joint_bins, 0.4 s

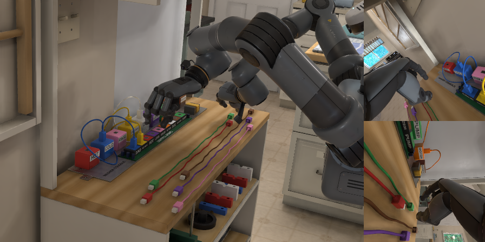R joints 134 75 -135 131 -125 98 -101, 448 -348 48, -7 -76 -64, 92 -29 25, 17, tips 17 23 124, 26 70 125, 6 44 75, -13 40 67. L joints 130 48 -111 97 -97 101 -58, 551 127 130, 21 25 -94, -46 -83 -33, 18, tips 17 -23 123, 26 -70 125, 6 -44 75, -13 -40 67. Torso joints 453. Base. Camera 162 1356 607, 24 -91 -34, -95 -29 8

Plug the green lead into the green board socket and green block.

128 128 128 128 128 128 128 46 128 128 128 128 128 128 128 128 128 128 128 128 135 141 111 161 104 121 55 48 128 128 128 128 128 128 128 128 128 128 128 128 128 128 128 128
